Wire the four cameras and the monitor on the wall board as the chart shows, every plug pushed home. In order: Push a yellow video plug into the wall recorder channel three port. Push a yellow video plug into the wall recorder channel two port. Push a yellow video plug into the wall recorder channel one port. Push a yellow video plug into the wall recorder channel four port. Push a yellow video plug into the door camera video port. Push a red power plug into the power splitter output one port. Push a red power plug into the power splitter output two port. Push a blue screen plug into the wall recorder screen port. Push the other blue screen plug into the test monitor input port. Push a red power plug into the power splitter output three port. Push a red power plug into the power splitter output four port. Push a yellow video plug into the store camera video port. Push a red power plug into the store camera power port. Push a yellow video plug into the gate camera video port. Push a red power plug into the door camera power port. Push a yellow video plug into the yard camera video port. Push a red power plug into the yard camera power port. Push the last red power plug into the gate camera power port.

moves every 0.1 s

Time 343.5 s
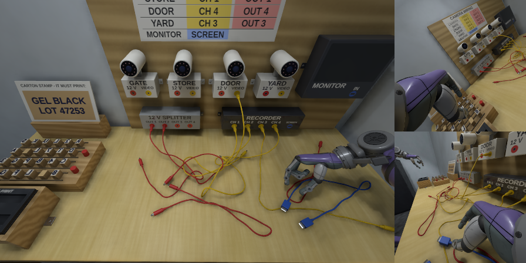C543 R571614316457577452426500567017t515524625i515570626m506544575r490540566e612559254 L382572299514593535466538414017t515476624i516431625m506457574r490460566e381554194 E500543

hold
hold
R495509495497499502500
R491518490494498505500
R489520489495498505500
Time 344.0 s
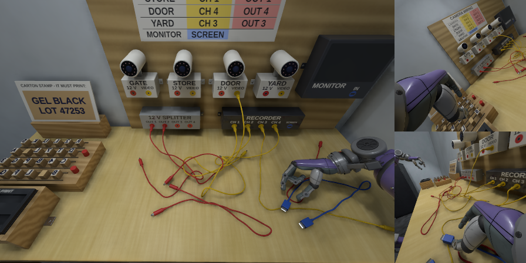C543 R568619313454572447424500566017t515524625i515570626m506544575r490540566e610561255 L382572299513593535466538414017t515476624i516431625m506457574r490460566e381554194 E500543

R490517490497499503500
R491513490498500501500
R493510492
R497505496
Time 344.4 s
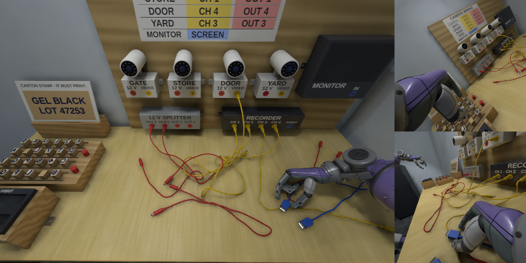C543 R565624309453570446424500565017t516524624i515570626m506544575r490540566e609564254 L382572299514593535466538414017t515476624i516431625m506457574r490460566e381554194 E500543

R499503499
hold
R499502499t498500500
Rt498503500i500497500
Rt498505500i500494500
hold
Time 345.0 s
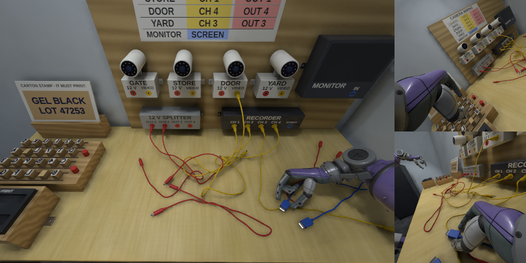C543 R565624309454570445424501565015t517525625i515566626m506544575r490540566e609564254 L382572299513593535466538414017t515476624i516431625m506457574r490460566e381554194 E500543

Rt498506500i500494500
Rt498506500i500494500
Rt498507500i500494500
Rt498502499i501494500
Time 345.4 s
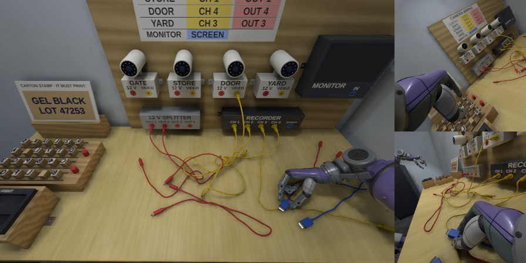C543 R565624309454570445424501565010t517527626i515560626m506544575r490540566e609564254 L382572299513593535466538414017t515476624i516431625m506457574r490460566e381554194 E500543

Rt498507498i501495499
Rt499516496i502488496m500500498r501500499
Rt500523494i503482493m500500497r501500497
Rt500525492i503481492
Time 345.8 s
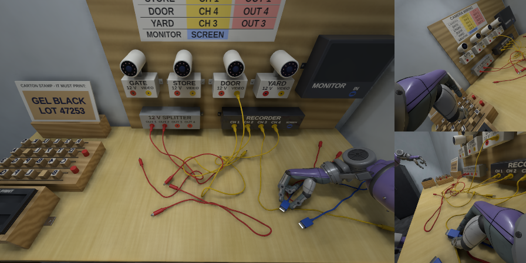C543 R565624309454570445424501565008t517528625i516558626m506544573r490540564e609564254 L382572299513593535466538414017t515476624i516431625m506457574r490460566e381554194 E500543

Rm500500497r500500497
Rm500500497r500500497
Rm500500497
Rm500500497r500500497
hold
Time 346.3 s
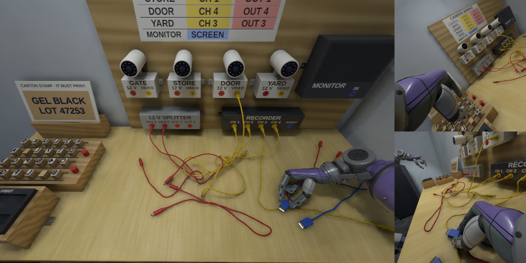C543 R565624309454570445424501565007t518529625i516558626m506544568r490540560e609564254 L382572299513593535466538414017t515476624i516431625m506457574r490460566e381554194 E500543

R499500500m500500497r500501497
R499493500
R500484500m500500497
R500477501m500500497r499501499
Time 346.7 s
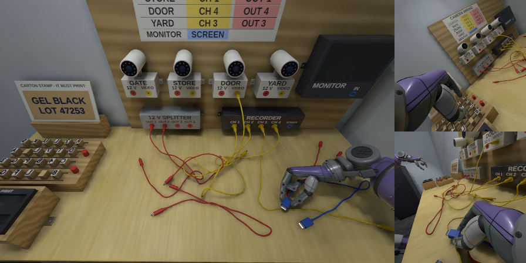C543 R565619309454570446424501565007t516530625i516559626m506544566r490541557e611563253 L382572299514593535466538414017t515476624i516431625m506457574r490460566e381554194 E500543

R500477500
R500486500m500501498r500501499
hold
hold
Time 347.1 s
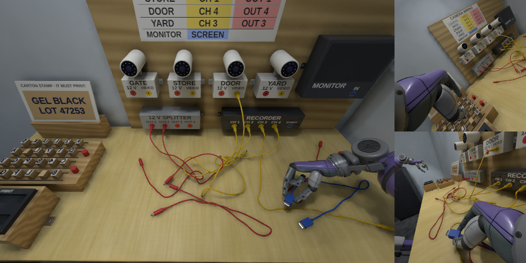C543 R565614309454570446424501565007t515530625i516559626m506545563r490542556e612560251 L382572299514593535466538414017t515476624i516431625m506457574r490460566e381554194 E500543

R501487501500501501500
R501473501500503500500e509484493
R503458502501510498500e517470483
R504447504502517498500e520462475
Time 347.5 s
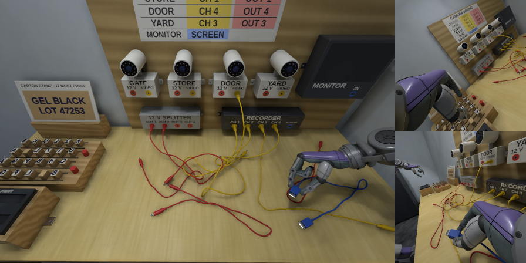C543 R565600310449571452432501573007t515530625i516559626m506545563r490542556e616553248 L382572299514593535466538414017t515476624i516431625m506457574r490460566e381554193 E500543

R505439505503521498500
R505439506503522498500
R507439508503524497500
R508442511503526497500
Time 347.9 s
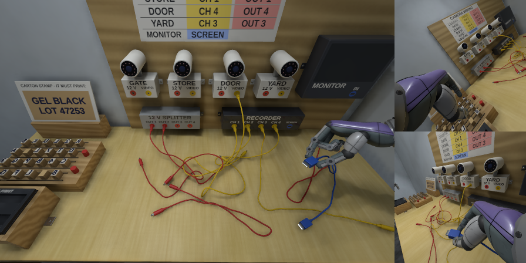C543 R568574314440576475461499592007t515530625i516559626m506545563r490542556e623534234 L382572299514593535466538414017t515476624i516431625m506457574r490460566e381554194 E500543

R510452515502528498500
R512464518502529499500
R513478521502530499500
R514486524502531499500
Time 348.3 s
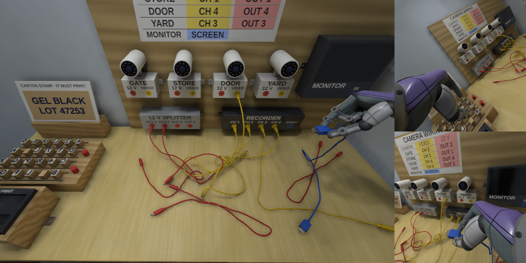C543 R573560324438578505504497600007t515530625i516559626m506545563r490542556e624522226 L382572299513593535466538414017t515476624i516431625m506457574r490460566e381554194 E500543

R514493525501530500500e500497499
R514498525501529500500
R514501527501530499500
R514502528501530499500
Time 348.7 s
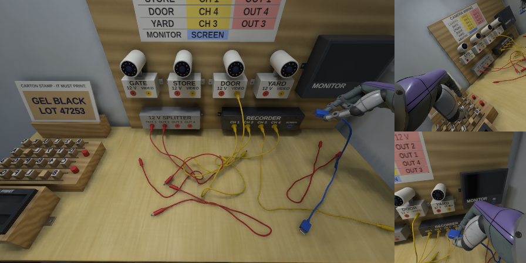C543 R578559334445578529541495591007t515530625i516559626m506545563r490542556e624524228 L382572300513593535466538414017t515476624i516431625m506457574r490460566e381554194 E500543

R514501528502531499500
R515503528502531499500
R514510527501532499500
R512518526501531499500
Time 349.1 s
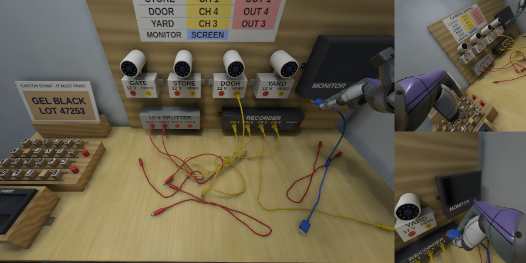C543 R586561349467577554580493559007t515530625i516559626m506545563r490542556e621542242 L382572300513593535466538414017t515476624i516431625m506457574r490460566e381554194 E500543

R510531523501531499500
R508544520500531499500
R505555516500529499500
R503562513499526499500e469536526
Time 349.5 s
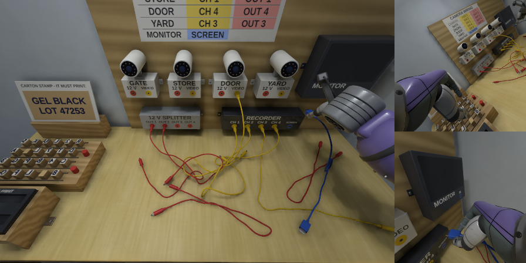C543 R590581357493576564598492520007t515530625i516559626m506545563r490542556e609561258 L382572299513593535466538414017t515476624i516431625m506457574r490460566e381554194 E500543

R502560512499521498500e470530522
R501554514500516498500e470526519
R500546516499510499500e473520516
R500536518499505500500e478513514
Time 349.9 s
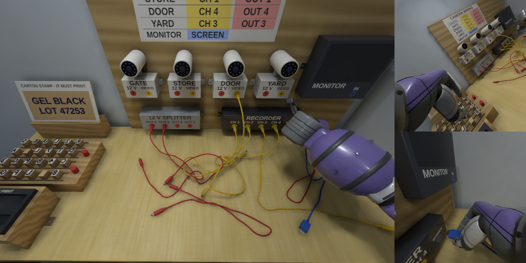C543 R591602364508577564600490500007t515530625i516559626m506545563r490542556e597571266 L382572300513593535466538414017t515476624i516431625m506457574r490460566e381554194 E500543

R500526518
R499517515
R499509510
R500504504
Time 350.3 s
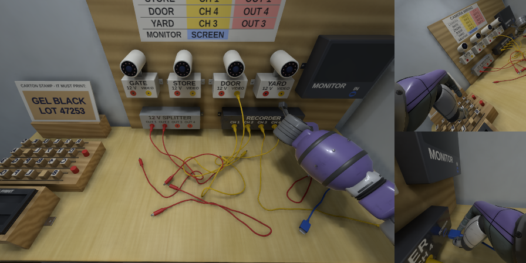C543 R591608370508577564600490499007t515530625i516559626m506545563r490542556e591574270 L382572299513593535466538414017t515476624i516431625m506457574r490460566e381554194 E500543

hold
hold
hold
hold
R500499501500501502500
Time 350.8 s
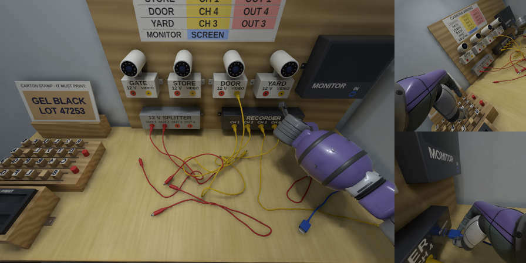C543 R591608370508577564600491499007t515530625i516559626m506545563r490542556e591574270 L382572300514593535466538414017t515476624i516431625m506457574r490460566e381554194 E500543

R501499502500501505500
R501499503500501504500
R500499503
R499500503
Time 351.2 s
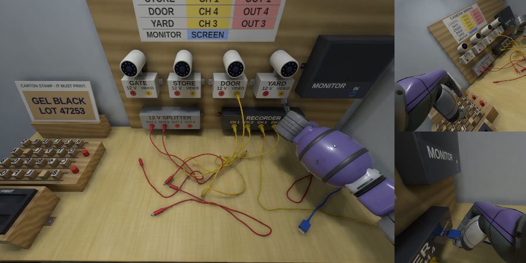C543 R591608371506577563600495497007t515530625i516559626m506545563r490542556e590574271 L382572300513593535466538414017t515476624i516431625m506457574r490460566e381554194 E500543

R500500502
R500500502
R500500502501500500500
R499501502t504522493r500501500
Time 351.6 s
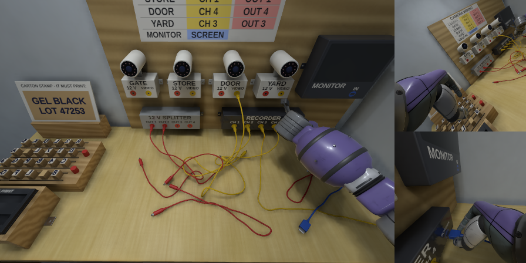C543 R591608371506577564600495497007t514530625i516559626m506545563r490542556e590574271 L382572300513593535466538414017t515476624i516431625m506457574r490460566e381554194 E500543

R499501503
hold
hold
hold
R499500503t506532487i506470485
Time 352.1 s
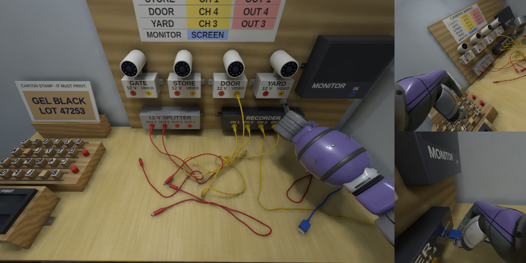C543 R591608372506577564600495497007t514530625i516559626m506545563r490543556e590574272 L382572300513593535466538414017t515476624i516431625m506457574r490460566e381555194 E500543

R498499505t508542480i509461477
R496499505500503502500t508542479i509460476
R496500505501506504500t508542479
R498500506501503507500
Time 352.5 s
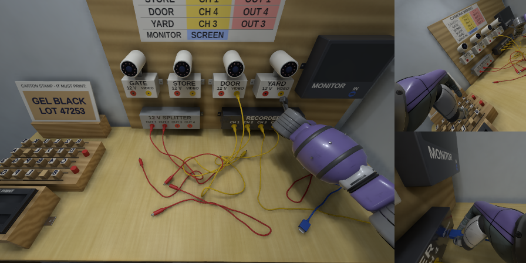C543 R590608372507577564600497492006t514532624i516560626m506545563r490543556e587574273 L382572300513593535466538414017t515476624i516431625m506457574r490460566e381555194 E500543

R501500505501498508500
R502500504501492502500
R502500504500488496500
R500500504500491491500
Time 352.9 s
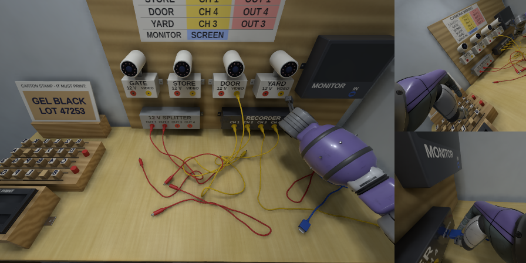C543 R591608373499577564600500501005t513532624i515560626m506545563r490543556e591573271 L382572300513593535466538414017t515476624i516431625m506457574r490460566e381555194 E500543

R497500504501497489500e498499503
R494500504501504489500
R494500505501508493500
R497500504501505501500t509538481
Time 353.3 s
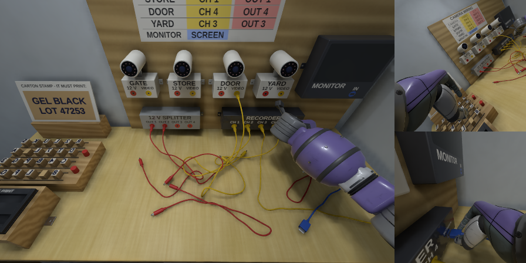C543 R591608373510576564599487499004t514534624i515562626m506545563r490543556e588574273 L382572300513593535466538414017t515476624i516431625m506457574r490460566e381555194 E500543

R500500504501500508500
R501500504501499507500t510535482i511454473
hold
hold
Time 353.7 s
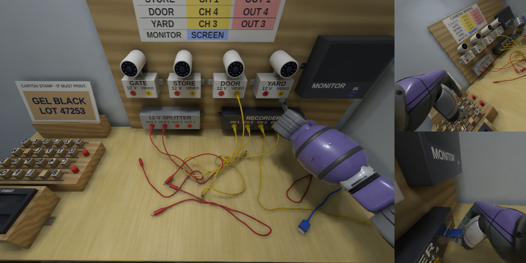C543 R591608373506577564600494497004t513535623i515563626m506545563r490543556e588574273 L382572300513593535466538414017t515476624i516431625m506457574r490460566e381555194 E500543

R497500504
R496501504
R496501505
R497500506500499501500
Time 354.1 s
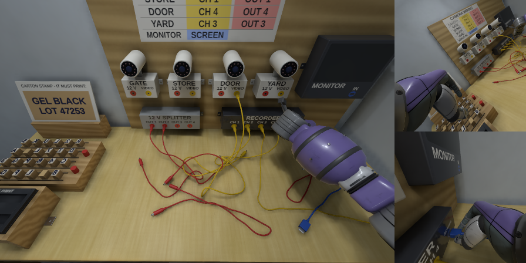C543 R590608373507577564600494497004t514535623i515563626m506545563r490543556e588574273 L382572300513593535466538414017t515476624i516431625m506457574r490460566e381555194 E500543

R497499508
R497499511
R496499513i511455474
R496500511t504538480i510456475
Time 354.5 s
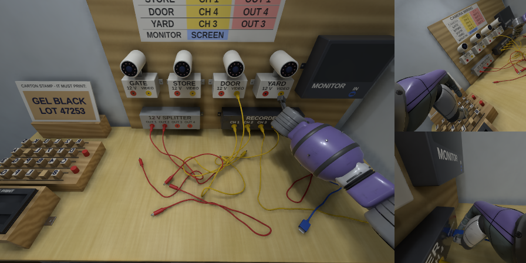C543 R590607375506577563600495497004t517535624i515563626m506545563r490543556e586573275 L382572300513593535466538414017t515476624i516431625m506457574r490460566e381555194 E500543

hold
R497501505
Rt504535481i510454474
hold
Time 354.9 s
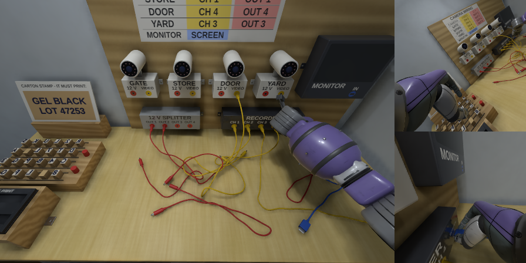C543 R589607376506577563600495497003t515537623i515565627m506545563r490543556e586573275 L382572300513593535466538414017t515476624i516431625m506457574r490460566e381555194 E500543

hold
R498501503t504534482i510452473
R499501502500500500500
R499500501
R499500500
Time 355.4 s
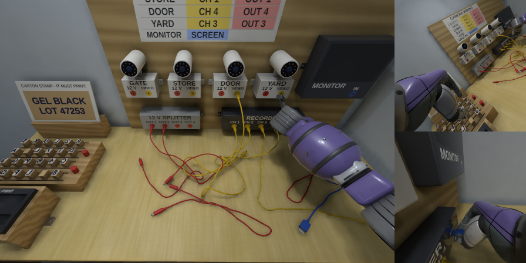C543 R590607375507577563600494496003t514538623i515565627m506545563r490543556e586573275 L382572300513593535466538414017t515476624i516431625m506457574r490460566e381554194 E500543

hold
hold
Rt502526488i507461482
Rt501509497i502486497
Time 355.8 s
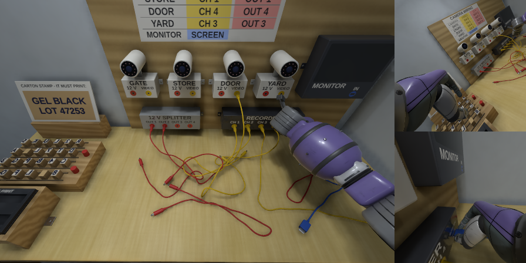C543 R590607375507577563600495496003t514537623i515565627m506545563r490543556e586573275 L382572300513593535466538414017t515476624i516431625m506457574r490460566e381554194 E500543

Rt500499500i500501500
hold
Rt500499500i500502500
Rt500498500
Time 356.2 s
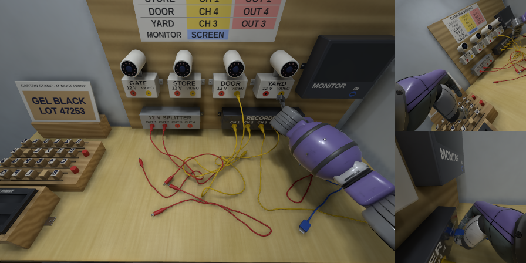C543 R589607375506577563600495497007t514535623i515568627m506545563r490543556e586573275 L382572300514593535466538414017t515476624i516431625m506457574r490460566e381554194 E500543

Rt500494500i499503499m500500502r500499501
Rt501490500i500505498m500501504r500498505
Rt501491501i500502499m500499505r500497507
Ri501500499m500498507r500498506
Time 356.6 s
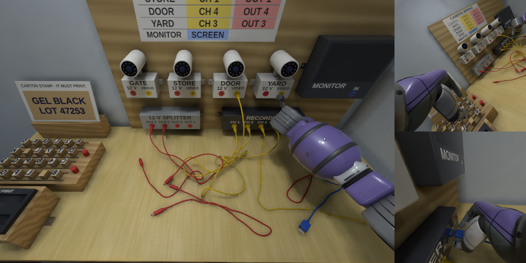C543 R589607375506577563600495497015t515528623i515572626m506546566r490542559e586573275 L382572300514593535466538414017t515476624i516431625m506457574r490460566e381554194 E500543

Ri500498500r500499505
Rm500499505
Rm500500502r500500502
Ri500499500m500500502
R501500499
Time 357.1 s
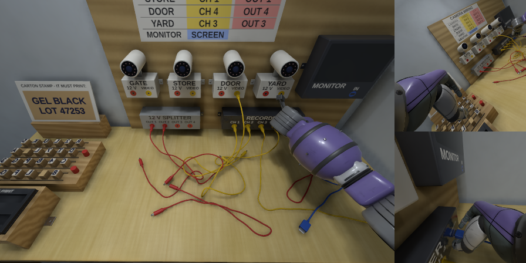C543 R589607375506577563600495497018t515524624i515571626m506543573r490540566e586573275 L382572300514593535466538414017t515476624i516431625m506457574r490460566e381554194 E500543

R501502495500499501500
R501504492500498502500
R502505490500498502500
R503504489501499502500
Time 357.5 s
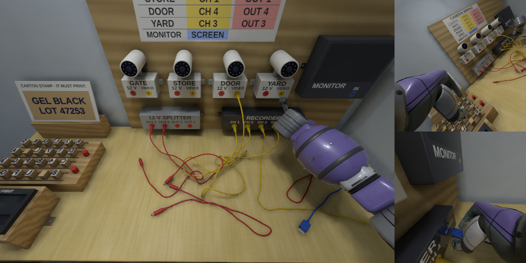C543 R590608372503577564600497499017t515524624i515570626m506543573r490540566e589574272 L382572300514593535466538414017t515476624i516431625m506457574r490460566e381554194 E500543

R502504490501499503500e511500490
R501503492500498502500
R501503495500499501500
hold
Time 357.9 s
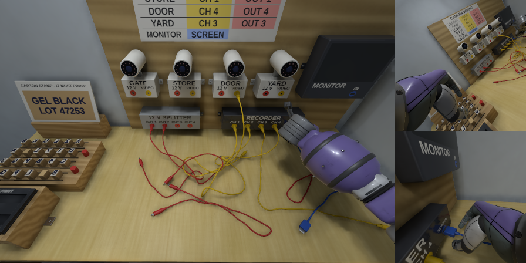C543 R590610369500577564600500500017t515524624i515570626m506543573r490540566e592574268 L382572299514593535466538414017t515476624i516431625m506457574r490460566e381554194 E500543

R500500500
hold
Rt500502500i500496500
Rt500505500i500494500
Ri500493500
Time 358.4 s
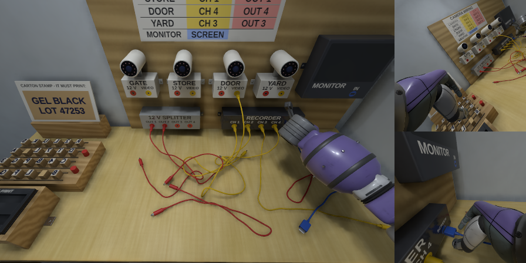C543 R590610369500576564600500500014t515526624i515567626m506543573r490540566e592574268 L382572299513593535466538414017t515476624i516431625m506457574r490460566e381554194 E500543

Rt500504500i500493500
Rt500504500i501493500
Ri501493500m500500501
Rt500504500i501493500
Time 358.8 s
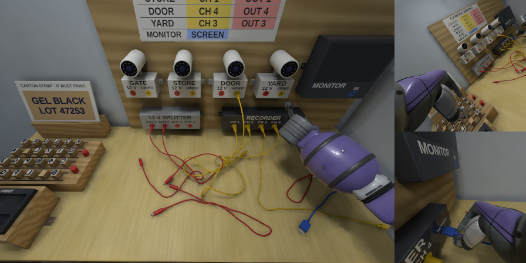C543 R590610369500576564600500500004t515532624i516558626m506543574r490540566e592574268 L382572299513593535466538414017t515476624i516431625m506457574r490460566e381554194 E500543

Rt500504500i501493499
Rt500504500i501493499
Rt500504500
Rt500501500
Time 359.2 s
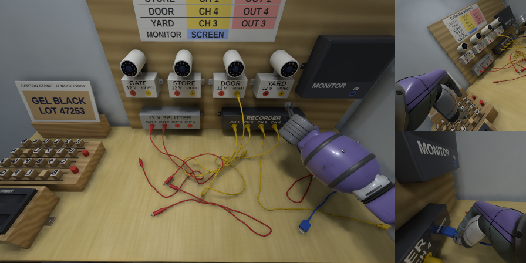C543 R590610369500576564600500500000t515535625i516554626m506543574r490540566e592574268 L382572299513593535466538414017t515476624i516431625m506457574r490460566e381554194 E500543

Rt500508498i501491497m500500499
Rt501515495i503484494m500500497r500500497
Rt501514496i503486495
Rt500508498i501491497m500500497r500500497
Rt500510497i500489496m500500497r500500497
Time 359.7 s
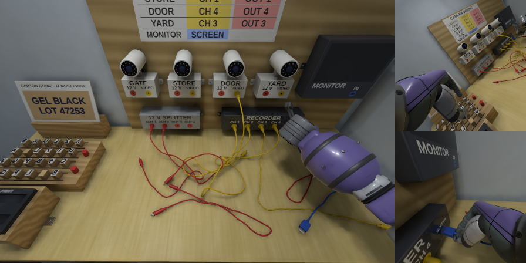C543 R591610369500577564600500500000t516536625i518553626m506543571r490540563e592574268 L382572299513593535466538414017t515476624i516431625m506457574r490460566e381554194 E500543

Rt500512496i501486495m500500497
Rt501509498i502490497m500500497r500500497
Rt501510497i502489496m500500497r500501497
Rt501512496i502487495m500500497
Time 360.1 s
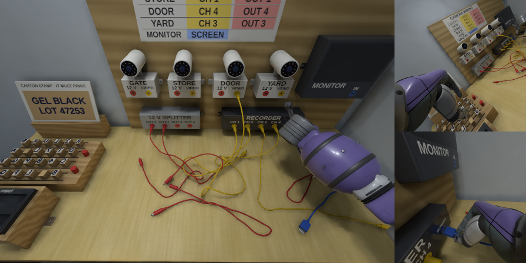C543 R590610369500576564600500500000t515536625i517553626m506543568r490540559e592574268 L382572300513593535466538414017t515476624i516431625m506457574r490460566e381554194 E500543

Rt501514495i502485494m500500497r500501498
R500499502t501515495i503483494m500500497r500501498
R500498503t501513496i502485495m500501498
R500497504t502515495i503483493m500501498r500501499
